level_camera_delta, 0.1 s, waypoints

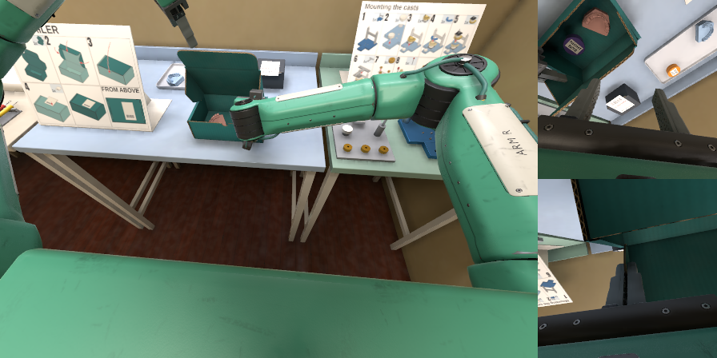R -25 363 550, 10 37 92, -99 -1 11, 2. L -202 179 551, 5 91 41, -60 -30 74, 68. Base. Camera 476, 0 82 57, 100 0 0

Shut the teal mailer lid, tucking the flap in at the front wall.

R500500501499501500498 L537503540484537517500 B500500500
